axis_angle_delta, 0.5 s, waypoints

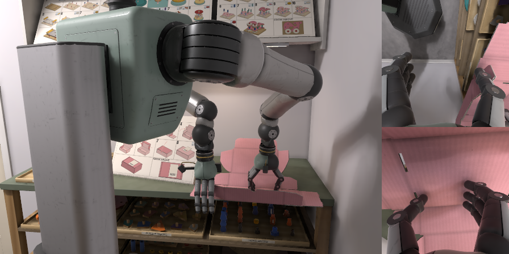R 618 -104 22, 7 7 -99, -46 89 3, 70, tips 0 -44 145, 23 43 146, 0 43 146, -23 43 146. L 376 -7 36, 3 -6 -100, 90 44 0, 121, tips 0 69 146, 23 -70 147, 0 -70 147, -23 -70 147. Base. Camera -431 -592 508, 76 62 -21, 63 -78 -2

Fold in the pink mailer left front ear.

right position: -0.3 -0.2 -0.8; rotation: -0.70 -0.25 0.67 0.6; thumb: 0.0 0.0 0.0; index: 0.0 0.0 0.1; middle: 0.0 0.0 0.0; ring: 0.0 0.0 0.0
left position: 5.2 -4.5 1.6; rotation: -0.98 -0.08 -0.21 0.2; gripper: 12.6; thumb: 0.0 1.0 -0.2; index: 0.0 -0.4 0.0; middle: 0.0 -0.3 0.0; ring: 0.0 -0.4 0.0
base: 0.0 0.0 0.0
